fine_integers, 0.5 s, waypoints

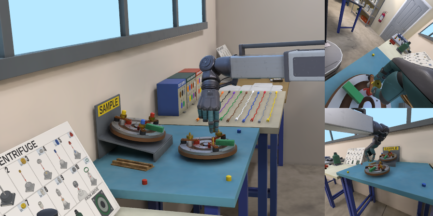R 631 -149 961, 1 0 -100, -11 99 0, 16, tips 15 30 122, 23 59 122, 6 62 123, -8 28 65, -17 31 57. Base. Camera 368 1379 1369, 28 -94 -21, -96 -27 -4
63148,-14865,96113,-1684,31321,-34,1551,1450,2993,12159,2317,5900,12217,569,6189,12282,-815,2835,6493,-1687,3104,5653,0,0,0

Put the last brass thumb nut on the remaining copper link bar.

63340,-12920,95068,-4109,31167,42,95,1565,4694,11558,2166,5154,12047,544,5251,11909,-836,2823,6352,-1646,3104,5730,-84,50,2
